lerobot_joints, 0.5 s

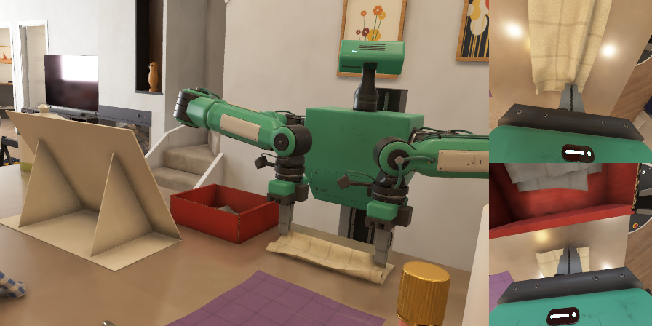R joints 104 19 -99 103 -79 83 -8, 522 1 949, 1 0 -100, -100 0 -1, 2. L joints 104 50 -100 115 98 -87 -27, 522 226 949, 0 0 -100, -100 1 0, 2. Torso joints 552. Base. Camera 1329 427 1286, -81 -55 -20, -57 82 6
{"right_j1.pos": 103.8, "right_j2.pos": 19.1, "right_j3.pos": -98.9, "right_j4.pos": 102.7, "right_j5.pos": -78.7, "right_j6.pos": 82.7, "right_j7.pos": -7.8, "right_grip.pos": 2, "left_j1.pos": 104.3, "left_j2.pos": 50.3, "left_j3.pos": -100.2, "left_j4.pos": 114.6, "left_j5.pos": 98.1, "left_j6.pos": -87.2, "left_j7.pos": -27.5, "left_grip.pos": 2, "t1.pos": 551.6, "forward.pos": 0.0, "left.pos": 0.0, "turn_left.pos": 0.0}

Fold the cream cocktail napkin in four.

{"right_j1.pos": 102.8, "right_j2.pos": 19.1, "right_j3.pos": -99.6, "right_j4.pos": 102.8, "right_j5.pos": -79.8, "right_j6.pos": 81.9, "right_j7.pos": -7.6, "right_grip.pos": 0, "left_j1.pos": 103.2, "left_j2.pos": 50.3, "left_j3.pos": -100.5, "left_j4.pos": 114.5, "left_j5.pos": 97.0, "left_j6.pos": -86.3, "left_j7.pos": -27.5, "left_grip.pos": 0, "t1.pos": 551.6, "forward.pos": 0.0, "left.pos": 0.0, "turn_left.pos": 0.0}
